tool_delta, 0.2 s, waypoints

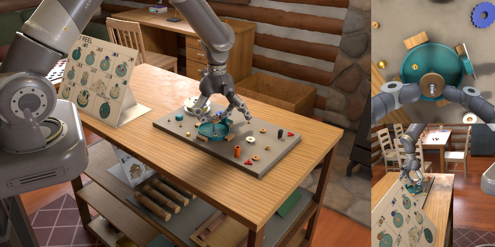R 90 555 948, 0 100 0, 94 0 35, 28, tips 0 -28 158, 30 115 166, 0 23 160, -30 111 167. Base. Camera 629, -1 51 86, 100 2 0

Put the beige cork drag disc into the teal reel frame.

R500500522500500500496t500502500i500502498m500497499r500500500 B500500500
